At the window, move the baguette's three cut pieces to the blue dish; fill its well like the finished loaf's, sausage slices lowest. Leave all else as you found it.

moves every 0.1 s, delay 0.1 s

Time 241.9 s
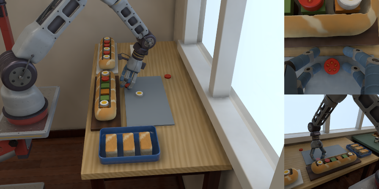C532 R479687570460591496491500600044t518470646i518530646m482531647r482470646e451560539

Rt500508500i500492500m500492500r500508500
Rt500510500i500489500m500489500r500511500
Rt500502500i500497500m500497500r500503500
Rt500500499i500499500m500497500r500502500
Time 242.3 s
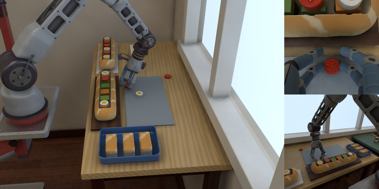C532 R479687570460591496490500599028t518479646i518522646m482524647r482477647e451560540

Rt500498500m500498499
Rr500502499
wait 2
R500497500
R500493499
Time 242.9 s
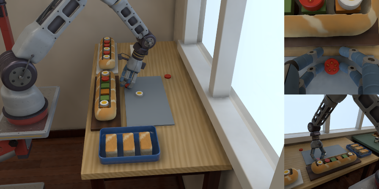C532 R479687570460591496490500599030t518477646i518523646m482523647r482477646e451560540

R499487496
R497482491
R496477484
R495473478
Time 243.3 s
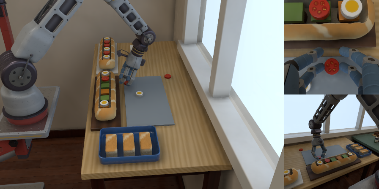C532 R478680567460591496490500599030t518477646i518523646m482523647r482477646e448557537

R494470473
R493471472
R494476474
R494481478
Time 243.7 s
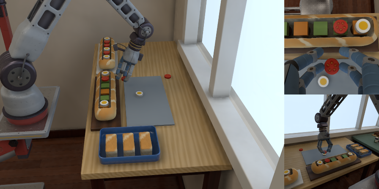C532 R476668556460592496490500600030t518477646i518523646m482523647r482477646e441547528

R496489484
R497496489
R499499494
hold
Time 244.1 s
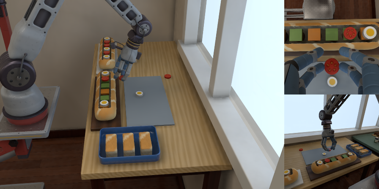C532 R474664550460591496490500599030t518477646i518523646m482523647r482477646e437543523

hold
hold
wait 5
R493500500
R486500499500501500500
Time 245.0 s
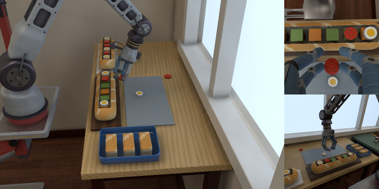C532 R474664550460591496490500599030t518477646i518523646m482523647r482477646e437543523

R477501498
R470503497
R466505497
R466509497
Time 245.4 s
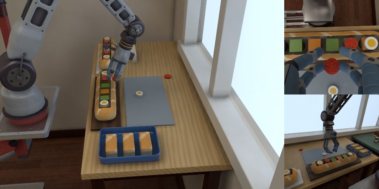C532 R464665549460591496491500600030t518477646i518523646m482523647r482477646e432540522

R474513498
R486515499
R495512500
R499507500
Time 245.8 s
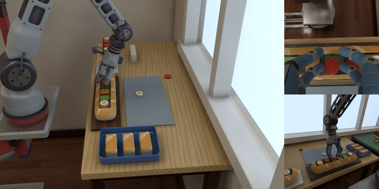C532 R454670548460591496491500600030t518477646i518523646m482523646r482477646e429538523

R500504500
hold
hold
hold
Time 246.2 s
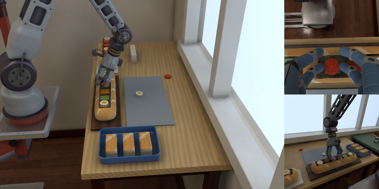C532 R453672548460591496491500600030t518477646i518523646m482523646r482477646e430539523

hold
Rr500501500
Rt500499500i500502500m500501500r500499500
Rt500496500i500504500m500503500r500497500
Rt500495500i500505500m500505500r500495500
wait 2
R500498500
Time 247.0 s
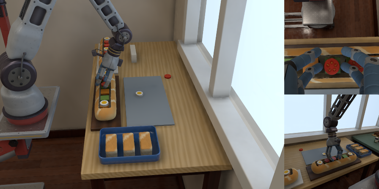C532 R453672548460591496491500600039t518472646i518527646m482527646r482472646e430539523

R500494500
R502490500
R508486500
R517486501
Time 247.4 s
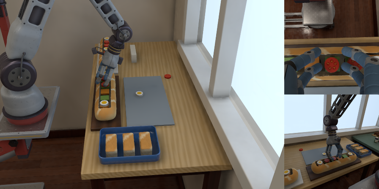C532 R454669548460591496491500600040t518472646i518528646m482528647r482472646e428538522

R530494503
R541505505
R547513505
R548517504
